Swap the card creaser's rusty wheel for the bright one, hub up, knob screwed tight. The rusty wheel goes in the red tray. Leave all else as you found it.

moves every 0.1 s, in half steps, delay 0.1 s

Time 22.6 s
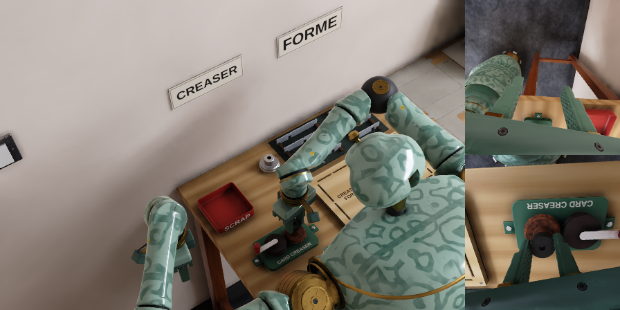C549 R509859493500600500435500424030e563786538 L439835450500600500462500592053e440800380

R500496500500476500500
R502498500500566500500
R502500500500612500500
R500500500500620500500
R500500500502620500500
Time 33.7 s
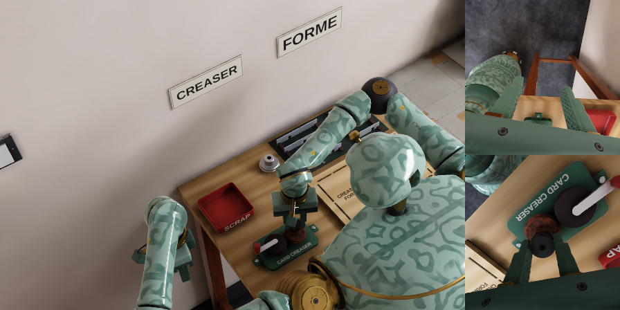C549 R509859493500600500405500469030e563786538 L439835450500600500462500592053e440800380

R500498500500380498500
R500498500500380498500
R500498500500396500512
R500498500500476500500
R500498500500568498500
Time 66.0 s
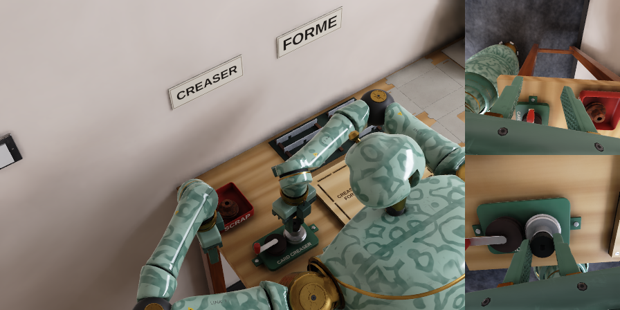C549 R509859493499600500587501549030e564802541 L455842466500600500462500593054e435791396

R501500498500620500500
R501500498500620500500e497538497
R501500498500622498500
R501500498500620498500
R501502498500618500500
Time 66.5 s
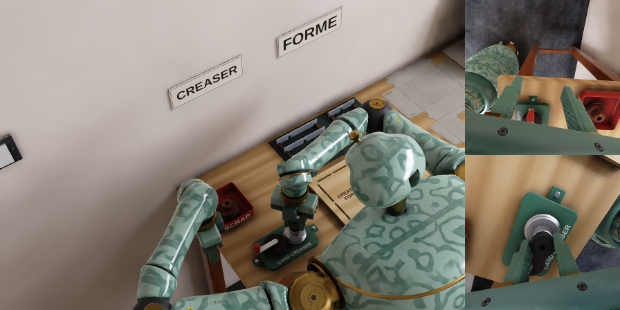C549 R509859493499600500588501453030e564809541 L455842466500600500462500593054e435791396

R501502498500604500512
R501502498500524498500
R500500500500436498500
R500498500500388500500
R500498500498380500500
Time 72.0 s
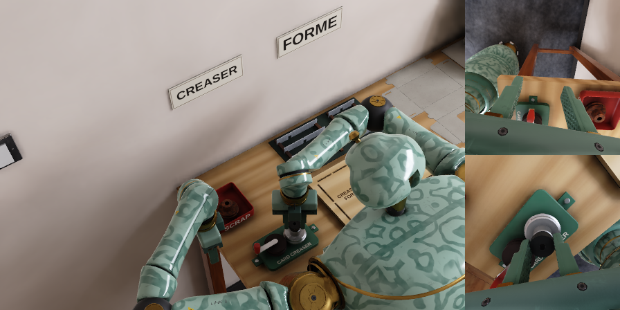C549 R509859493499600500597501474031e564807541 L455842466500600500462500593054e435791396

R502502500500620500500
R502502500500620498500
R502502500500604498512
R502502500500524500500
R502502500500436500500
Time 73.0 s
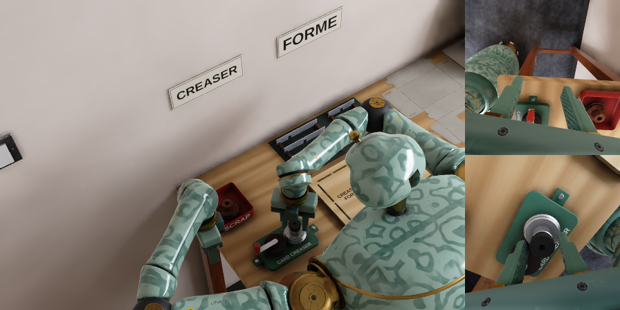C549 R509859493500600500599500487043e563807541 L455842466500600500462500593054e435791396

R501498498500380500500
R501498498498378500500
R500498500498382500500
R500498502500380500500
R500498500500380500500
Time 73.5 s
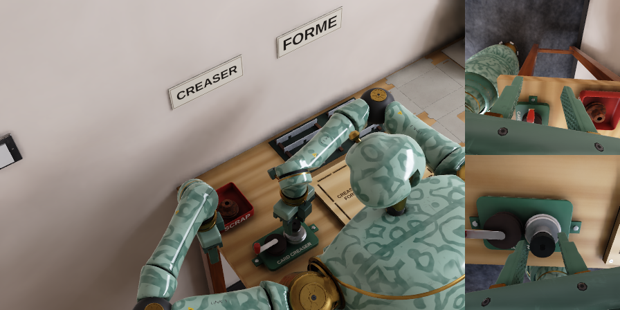C549 R509859493500600500549500587043e563797540 L455842466500600500462500593054e435791396

R500498498498380500500
R500500500498380500500
R502500500498380500500
R502498500500382500500
R500498500500380500500
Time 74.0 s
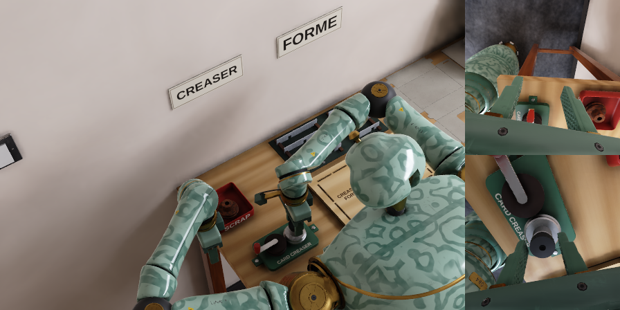C549 R509859493500600500445500584043e563790539 L455842466500600500462500593054e435791396

R500498500498380500500e501488498
R500498500498378500500
R502498500500378500500
R501500498500380500500
R501498498498380500500
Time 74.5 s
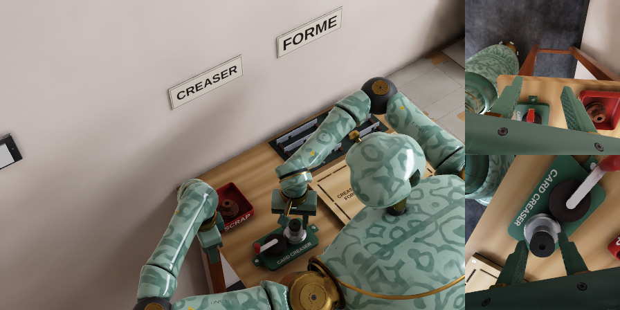C549 R509859493500600500401500490043e563786537 L455842466500600500462500593054e435791396

R500498500498380500500
R500500500500382500500
R500500500500382500500
R501498498500388500500
R500498500500428500500
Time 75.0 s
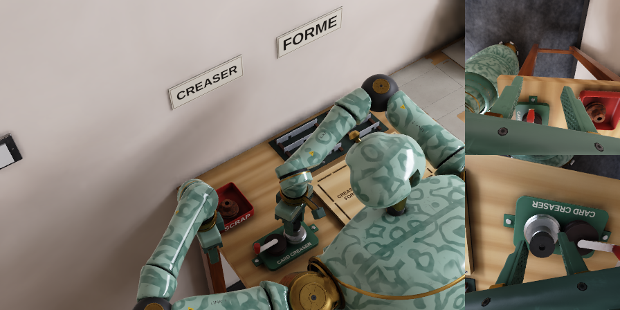C549 R509859493500600500461500408043e563782536 L455842466500600500462500593054e435791396

R502500500500472500500
hold
hold
R500498500500548500460
R500498500500598500460
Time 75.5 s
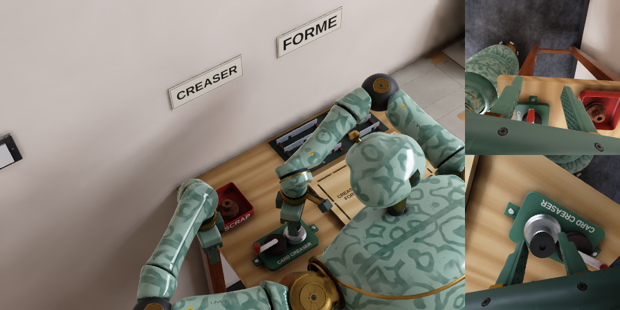C549 R509859493500600500470500405042e563782536 L455842466500600500462500593054e435791396

R500498500500618500469
R500498500502620500500e499518506
R500498500502620500500
R500498500500622500500
R500498500500620500500
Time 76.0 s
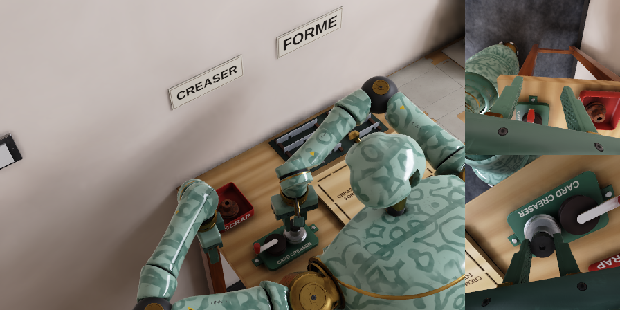C549 R509859493500600500400500491031e563786538 L455842466500600500462500593054e435791396

R500500500502620500500
R502500500500622500500
R502500500500622500500
R502500500500620500500
R502500500500620500500
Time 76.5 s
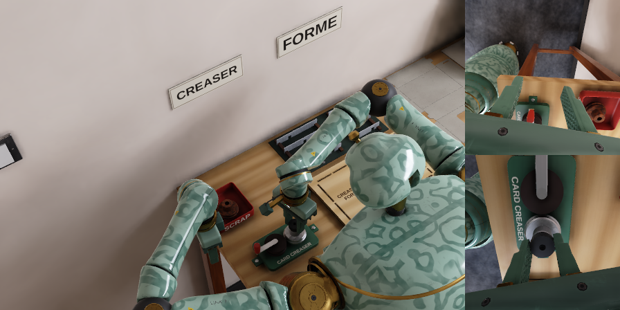C549 R509859493500600500438500578031e564790539 L455842466500600500462500593054e435791396

R502500500501620498500e499526504
R502500500501620498500
R502500500500618500500
R502500500502620500500
R502500500502620500500
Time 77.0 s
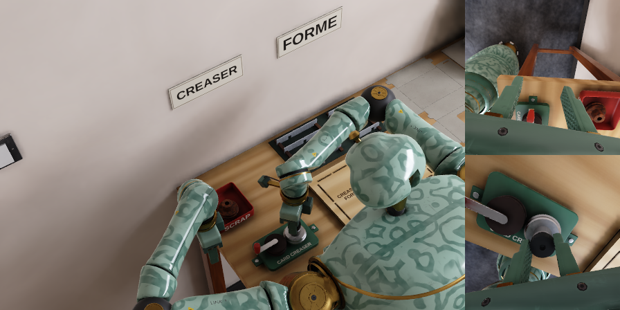C549 R509859493500600500550500587031e564797540 L455842466500600500462500593054e435791396

R502500500502620500500
R502500500502620500500
R502500500502622500500
R502500500501620498500e498536500
R502500500500620498500
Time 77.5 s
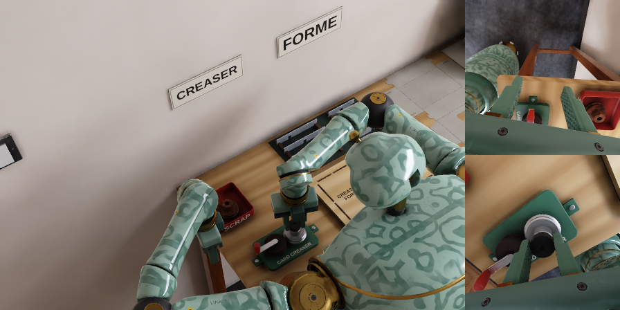C549 R509859493499600500600501496031e564805541 L455842466500600500462500593054e435791396

R502500500500620500500
R501500498500620500500
R501500498500620498500
R501500498500604498511
R502500500500522500500
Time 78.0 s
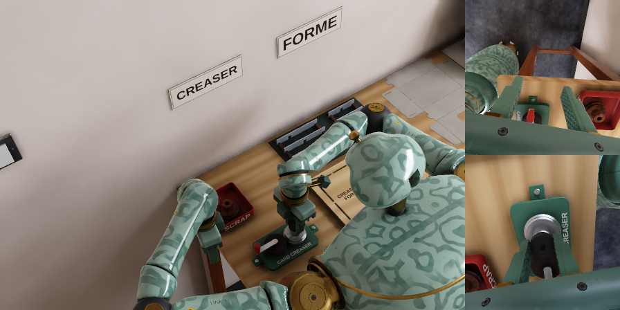C549 R509859493500600500546500411041e563813540 L455842466500600500462500593054e435791396

R502500500500434500500
R500500500500386500500
R500500498500376498500
R500498498498376499500
R500498500498376500500
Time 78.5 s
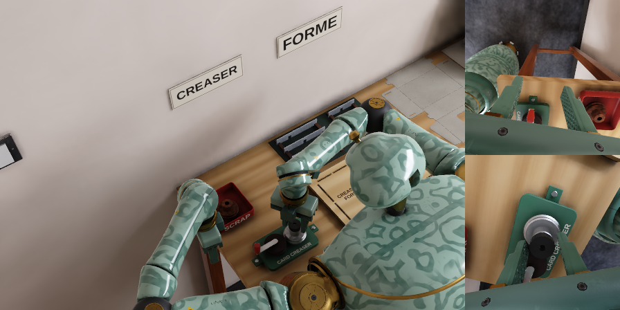C549 R509860493500600500598500479042e563805541 L455842466500600500462500593054e435791396

R502498500498376500500e502474501
R502498500500376500500
R500498500500376500500
R500498500498376500500
R502498500498374500500
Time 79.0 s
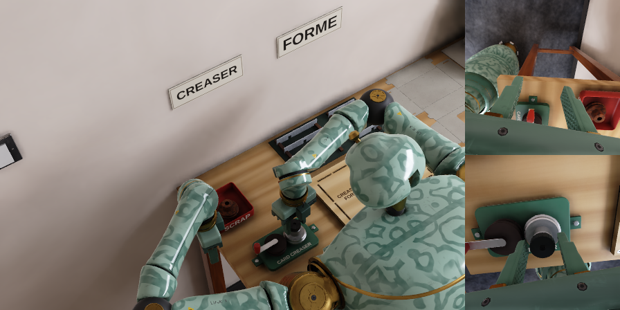C549 R509860493500600500562500579042e563798540 L455842466500600500462500593054e435791396

R502498500498376500500
R501500498500376500500
R500498498500376500500
R500498500498376500500
R500498500498378500500
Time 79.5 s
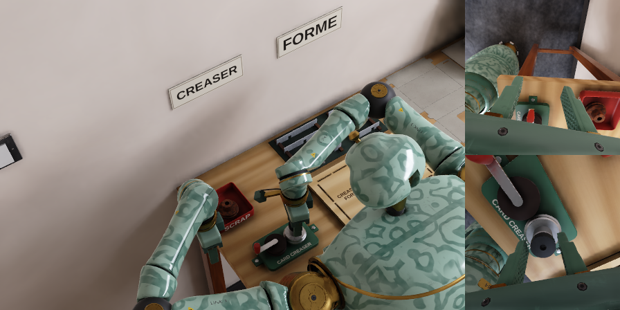C549 R509859493500600500456500590042e563791539 L455842466500600500462500593054e435791396

R500500502498376500500
R500498500500376500500
R502498500500376500500
R501498498500376500500
R500500498498376500500
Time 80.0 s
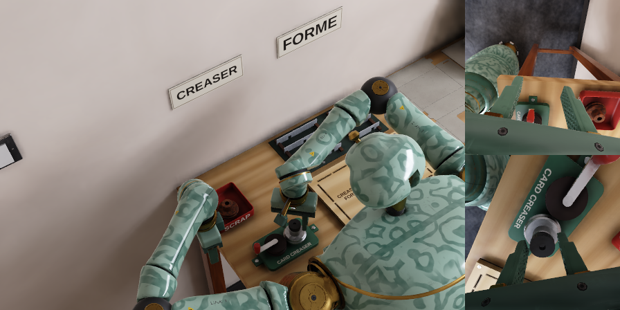C549 R509859493500600500401500510042e563786538 L455842466500600500462500593054e435791396

R502500500498376500500
R500498500500376500500
R502498500500384500500
R500500500500424500500
hold
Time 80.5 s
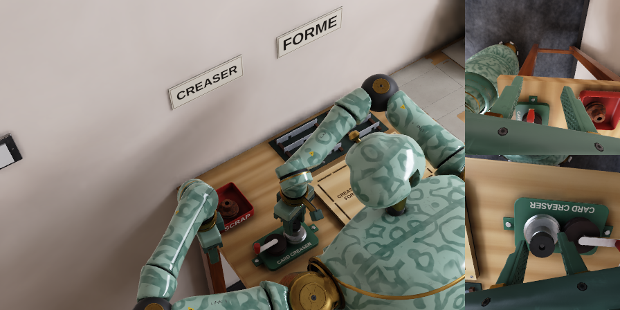C549 R509860493500600500446500416042e563782536 L455842466500600500462500593054e435791396

R500498500500496500500
R501498498
R501498498500508500460
R502500500500544500460e499510502
R500500500500584500469
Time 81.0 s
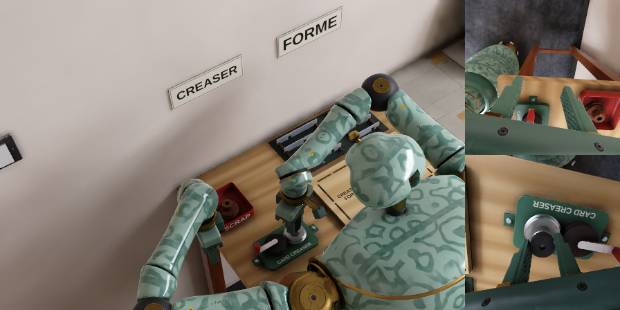C549 R509859493500600500437500422031e563783536 L455842466500600500462500593054e435791396

R500500500500604500500
R500500500500608500500
R500500500502610500500
R500500500502608500500
R500500500500610500500e499522506
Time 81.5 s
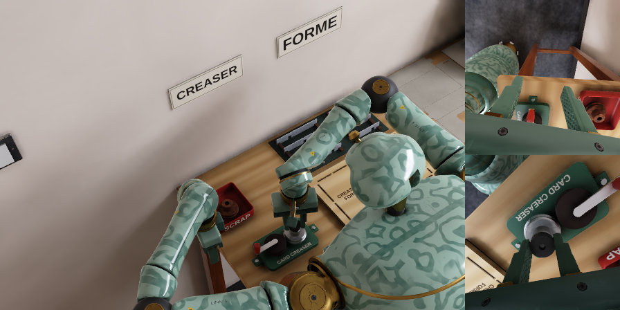C549 R509859493500600500400500507031e563786538 L455842466500600500462500593054e435791396

R502500500500610500500
R502500500500610500500
R502500500500610500500
R502500500500608500500
R500500500500610498500
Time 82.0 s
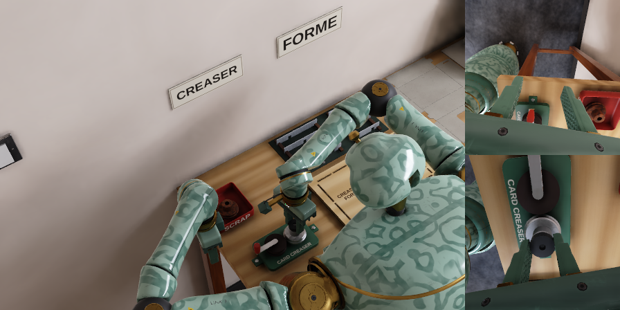C549 R509859493499600500444500583031e564790539 L455842466500600500462500593054e435791396

R502500500501608498500
R502500500502610500500
R502500500500610500500
R502500500500608500500e499526502
R502500500502610500500
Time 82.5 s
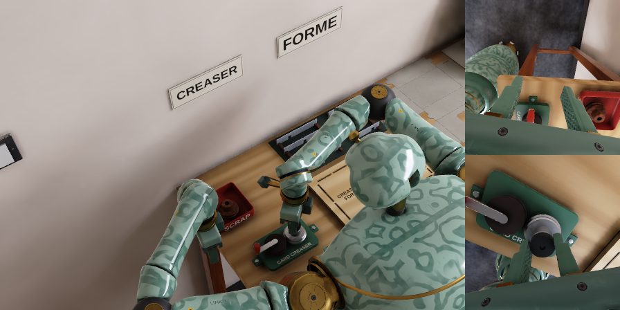C549 R509859493500600500547500589031e564796540 L455842466500600500462500593054e435791396

R502500500502602500500
R502500500502566500500
hold
R502500500500506498500
hold
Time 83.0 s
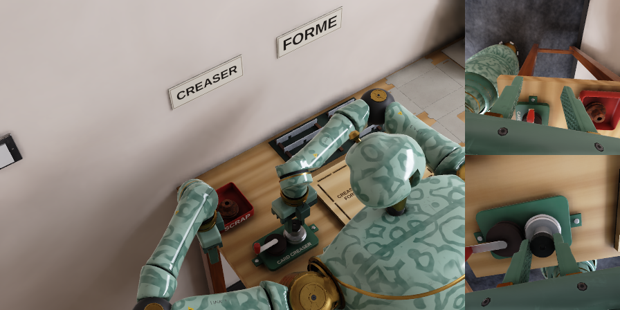C549 R509859493499600500582500557031e564799541 L455842466500600500462500593054e435791396

hold
R502500500502530500500
R502500500502560500500
R502500500500574500500
R500500500500574500500
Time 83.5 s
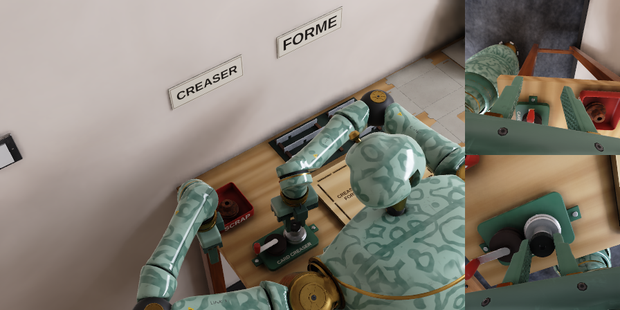C549 R509859493500600500596500527031e564801541 L455842466500600500462500593054e435791396

R500500500500574500500e498526500
R502500500502572500529
R502500500500548500500
hold
hold
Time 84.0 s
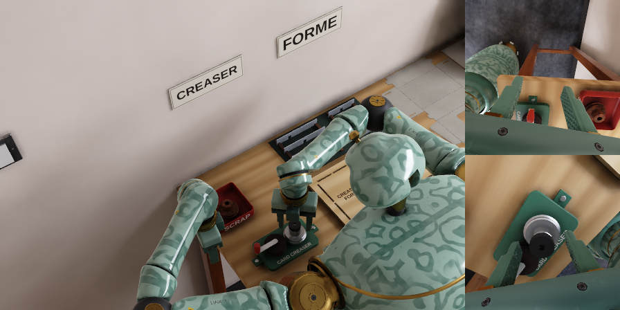C549 R509860493500600500598500481060e564806541 L455842466500600500462500593054e435791396

hold
hold
R500474500
R502448501
R519426510
R540422519
